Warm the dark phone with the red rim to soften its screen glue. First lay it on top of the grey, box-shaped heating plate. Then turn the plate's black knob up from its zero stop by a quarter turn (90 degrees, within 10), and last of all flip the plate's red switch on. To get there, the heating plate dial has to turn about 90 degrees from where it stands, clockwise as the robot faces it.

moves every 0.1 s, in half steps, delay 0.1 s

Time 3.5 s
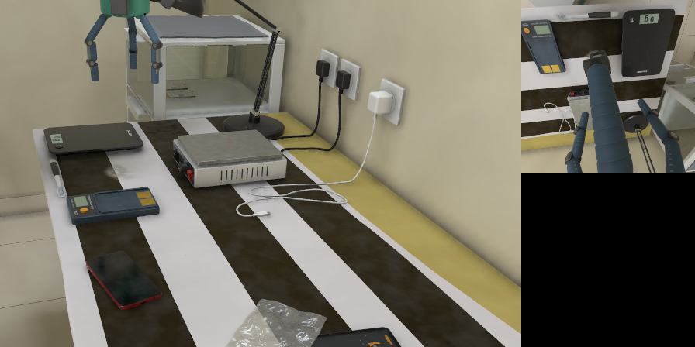C524 R437593564502600501412501547128e393410513

hold
R500500493
R501502484501498498500
R505504467505496496500
R509508448507496493500
R512512426508496491500
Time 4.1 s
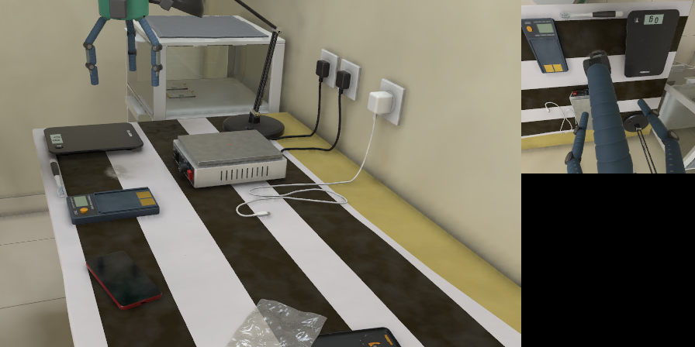C524 R438594559504600503411502546128e393410511

R514512411509494487500
R517514400510494485500
R518514399508494484500
R516516405505496486500
R513514412503496488500
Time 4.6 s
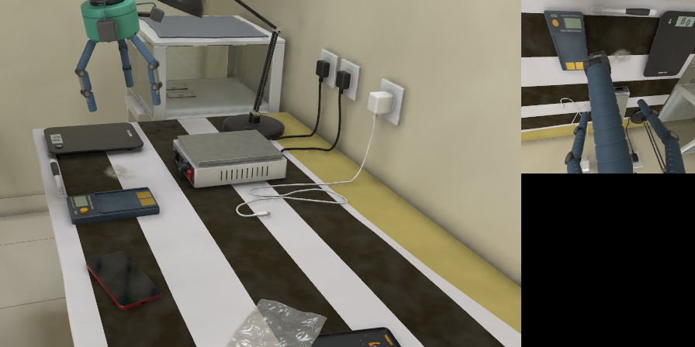C524 R442598535515598512410509542128e394407497

R513512420502498489500
R514510425500498493500
R515508431497500493500
R516510434497500493500
R514510422497500493500
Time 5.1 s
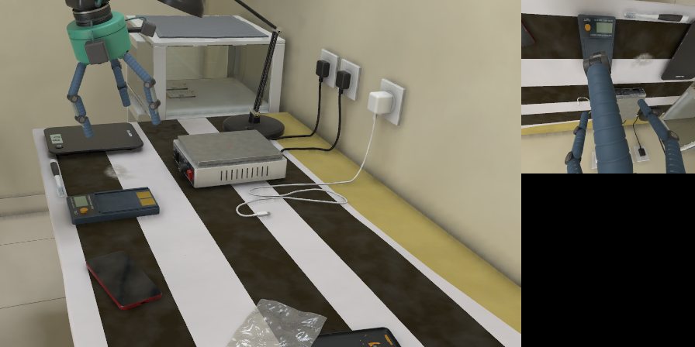C524 R445602516522597514410515540128e395408486

R518516406494500494500
R520518395493502496500e478526439
R518520391492504497497
R521524391491504499500
R519526390490502500500
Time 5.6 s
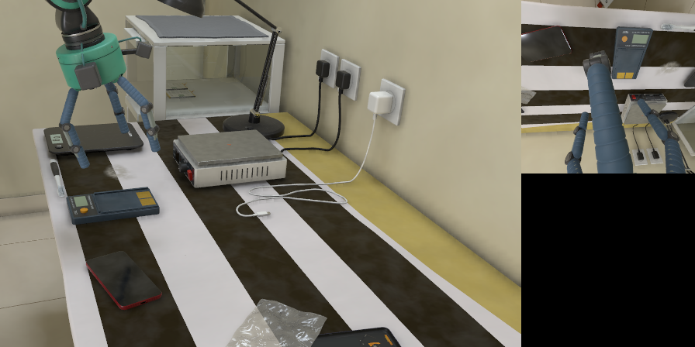C524 R449607492525596510411520540128e393414473

R517530389492502502500
R521536391492504504500
R518540391492504504500
R516542397492504504500
R513538410494504506500
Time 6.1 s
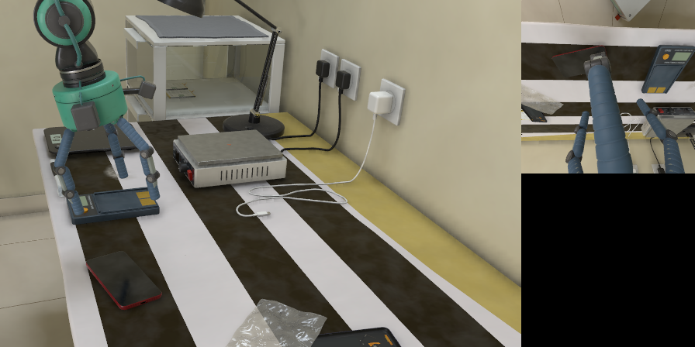C524 R453618463522597503411519541125e404423459

R512530426494502506500
R511520445
R506510463497502501500
R505506479499502502500
hold
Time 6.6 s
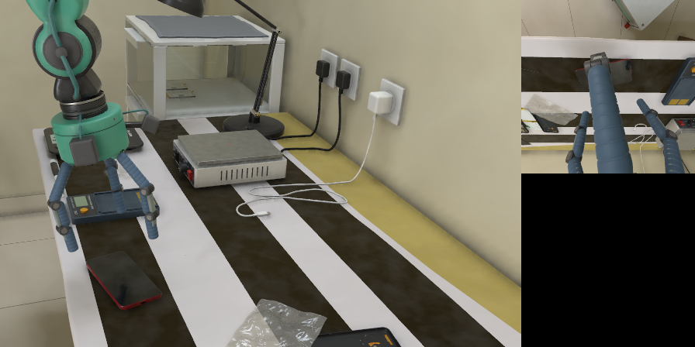C524 R455624451519598500411518542125e408427453

hold
hold
R504508501499500504500
R509516501499498509500
R512522503500498510500
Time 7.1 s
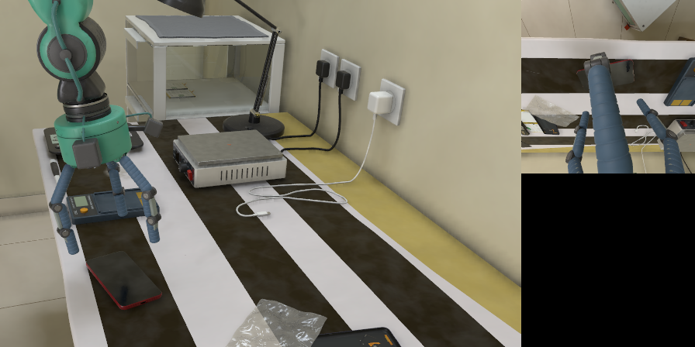C524 R456626451516599499410515542125e410429452

R509524501500498510500
R511526502500500510500
R511522502500500510500
R511524502502498511500
R513534502501498513500
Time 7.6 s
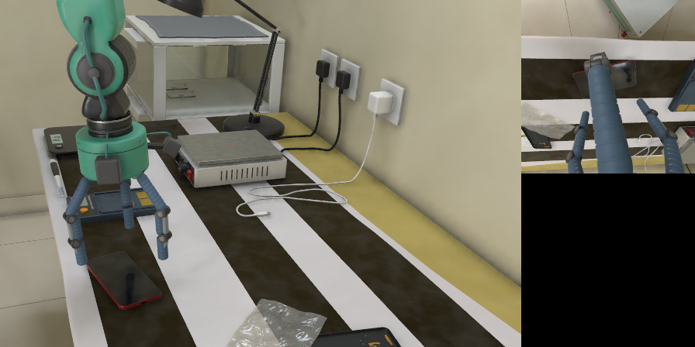C524 R458631451508600500409507541125e421433452

R509544504501498513500
R508542503500500507500
R503536499501500503467
R498524499
R498516499
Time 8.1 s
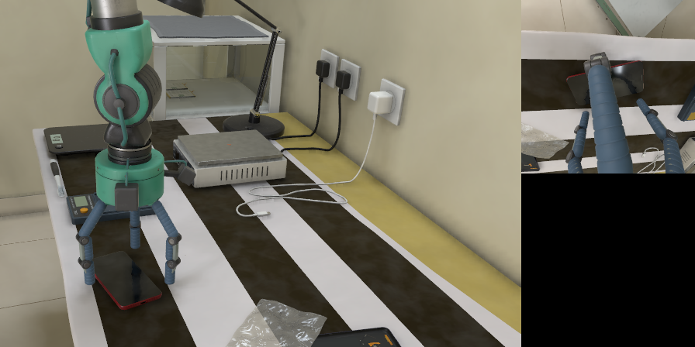C524 R460642452500600500408500540125e431442452

hold
Re525498502
hold
hold
R500502500500500500500
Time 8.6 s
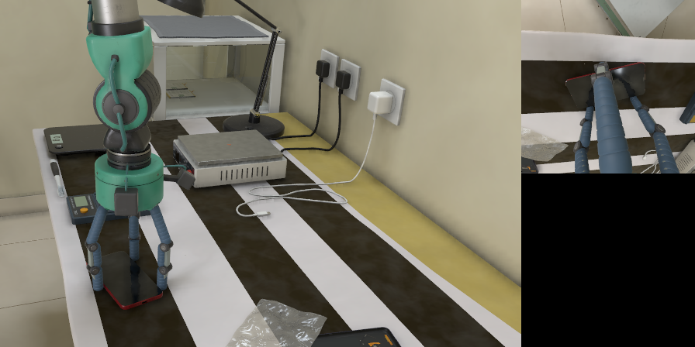C524 R460643452500600500408500540098e434444452

hold
hold
R500492500
R502482501
R502460504
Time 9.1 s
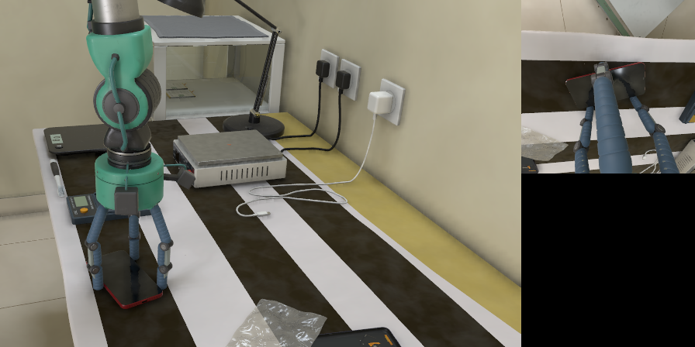C524 R460642452500600500408500540098e434443452

R504444512499496497500
R511436534498486492500
R516438559500476486500
R522444578501468481500
R527452588502466479500
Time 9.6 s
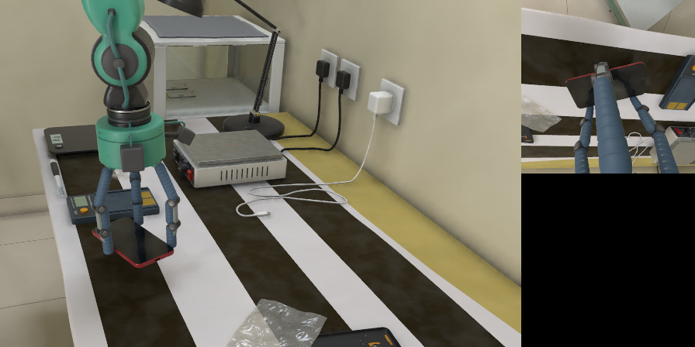C524 R463626463510599501404510525098e423429460

R529458599502464479500
R529460604502462479500
R528464608501462481500
R529466614501462484500
R528470616501464488500
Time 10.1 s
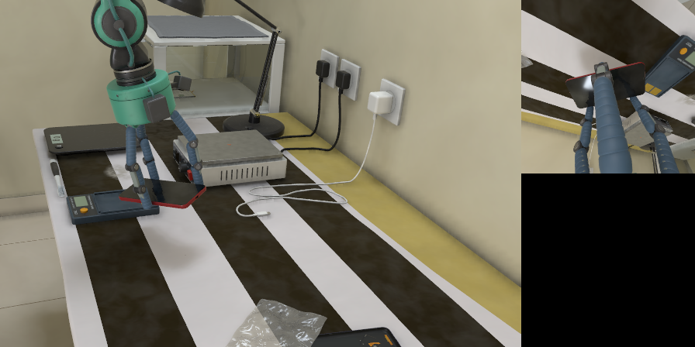C524 R471616489526596507404526492098e412424473

R529472614500464490500
R528478613498466492500
R528480613497466493500
R526482614496466495500
R526486614495466497500
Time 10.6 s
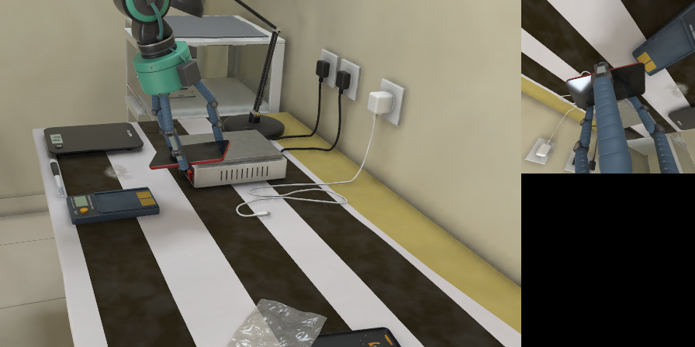C524 R478611515529595513412531464098e409424483

R525492616496468499500
R524498615494468501500e530512563
R525506613494470506500
R524512611493470507500
R526516607492472509500
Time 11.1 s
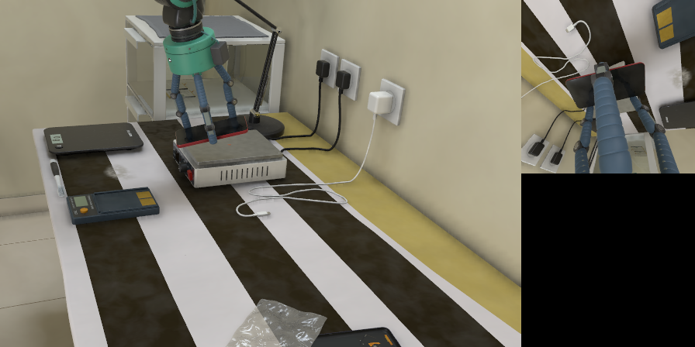C524 R484610544523596514426527439098e414427498

R524522601489474512500
R521520584490478510500
R517516567493482507500
R511510544497488505500
R505506528498492503500
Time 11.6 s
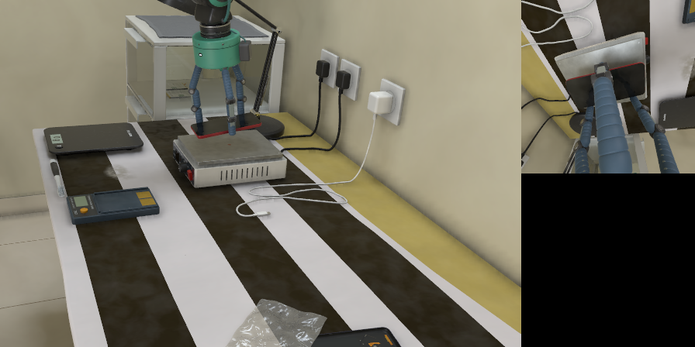C524 R490615567512599509438514423098e421438514

R504502512
hold
hold
hold
hold
